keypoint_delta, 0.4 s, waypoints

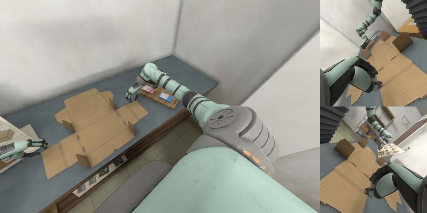R -136 507 441, -17 98 -12, -80 -21 -57, 21, tips 13 23 105, 18 56 105, 3 56 106. L -478 507 133, 14 98 17, -64 22 -74, 20, tips 13 -23 104, 18 -56 105, 4 -56 106. Base. Camera 591, 5 79 62, 100 -7 0

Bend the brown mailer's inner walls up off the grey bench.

R541554516494499494504500496t500501500i500500500m500500500 L481555462506498503502500494t500499500i500500500m500500500 B500499500
